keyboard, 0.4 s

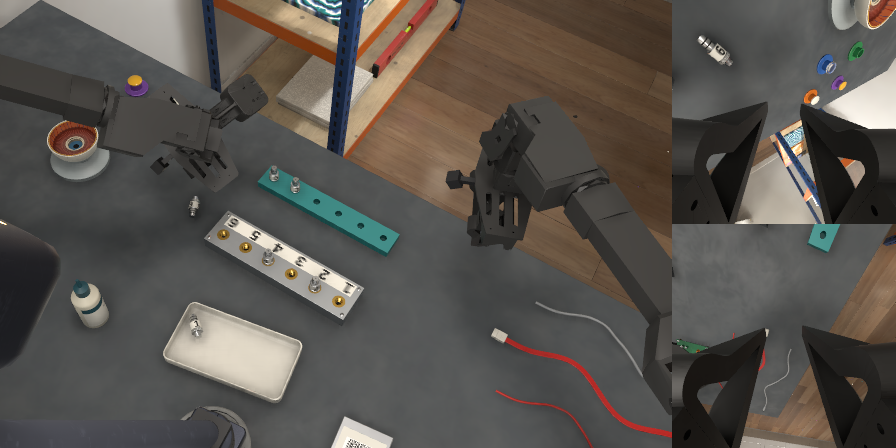R 235 699 457, 1 100 0, 15 0 99, 33. L -157 778 631, -18 82 55, -64 -52 57, 30. Camera 882, 6 84 55, 100 -8 0

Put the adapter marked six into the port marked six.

L> d2 f27 s20 i11 q18 l19
